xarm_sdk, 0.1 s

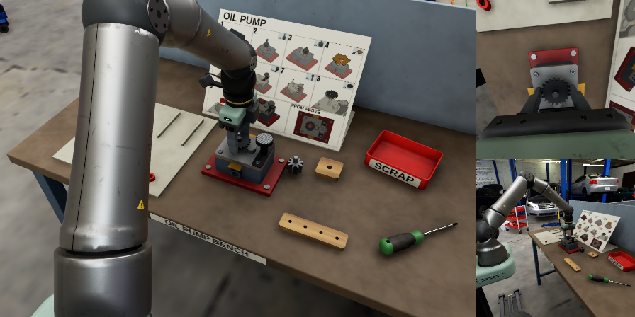R 600 95 95, 0 0 -100, 100 0 0, 55. Camera -47 -217 741, 64 31 -70, 43 -90 -1
arm.set_servo_cartesian([600.0, 95.0, 94.9, -179.8, -0.2, 89.9])
arm.set_gripper_position(426)

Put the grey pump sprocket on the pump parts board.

arm.set_servo_cartesian([600.0, 95.0, 99.9, -179.8, -0.2, 89.9])
arm.set_gripper_position(349)
